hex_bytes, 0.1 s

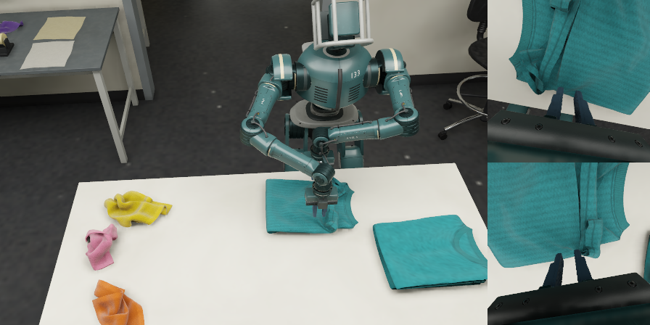R 223 1396 1105, 0 100 0, 100 0 3, 22. L 234 1395 1288, 0 100 0, -100 0 -4, 21. Base. Camera 2281, -3 71 70, 100 4 0

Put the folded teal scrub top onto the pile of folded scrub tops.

82881284B7D38027FFD6780B7D685B8487FD800D69800800800
